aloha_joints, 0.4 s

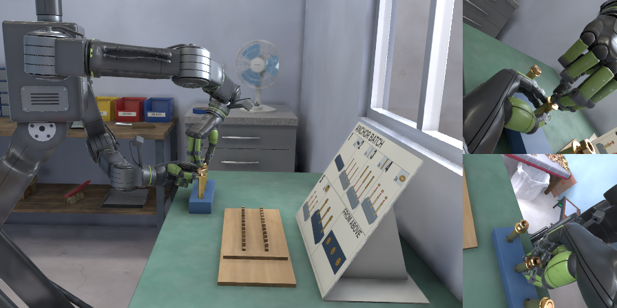R joints 87 5 -107 67 -66 106 31, 420 -55 121, -3 -1 -100, -86 -52 3, 12, tips 14 34 124, 24 61 125, 6 60 124, -10 41 57, -21 40 52. L joints 15 4 -79 91 112 90 -5, 413 -53 80, 89 -44 -14, -44 -90 0, 12, tips 15 -33 124, 24 -60 125, 6 -59 125, -10 -43 56, -22 -42 51. Torso joints 441. Base. Camera 186 -1312 441, 24 94 -23, 97 -24 2
[0.264, 0.078, -1.378, 1.589, 1.952, 1.564, -0.080, 0.12, 0.015, -0.033, 0.124, 0.024, -0.060, 0.125, 0.006, -0.059, 0.125, -0.010, -0.043, 0.056, -0.022, -0.042, 0.051, 1.519, 0.083, -1.862, 1.174, -1.157, 1.857, 0.543, 0.12, 0.014, 0.034, 0.124, 0.024, 0.061, 0.125, 0.006, 0.060, 0.124, -0.010, 0.041, 0.057, -0.021, 0.040, 0.052, 0.441, 0.000, 0.000, 0.000]

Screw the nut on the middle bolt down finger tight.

[0.263, 0.079, -1.379, 1.585, 1.953, 1.564, -0.079, 0.00, 0.016, -0.051, 0.118, 0.022, -0.052, 0.123, 0.006, -0.050, 0.121, -0.010, -0.043, 0.056, -0.022, -0.042, 0.051, 1.475, 0.295, -1.774, 1.240, -0.960, 1.577, 1.166, 0.00, 0.018, 0.052, 0.118, 0.022, 0.050, 0.122, 0.006, 0.053, 0.121, -0.010, 0.043, 0.056, -0.021, 0.041, 0.051, 0.441, 0.000, 0.000, 0.000]
